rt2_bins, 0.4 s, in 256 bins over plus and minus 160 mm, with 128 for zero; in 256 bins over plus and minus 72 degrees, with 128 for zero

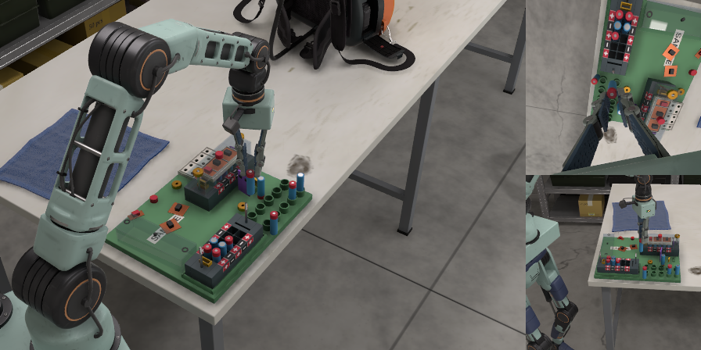R 508 218 1059, 2 0 -100, -76 65 -1, 16. Base. Camera -101 -791 2066, 40 64 -66, 84 -54 0

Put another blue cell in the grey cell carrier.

0 67 108 112 127 128 155 234 128 128 128
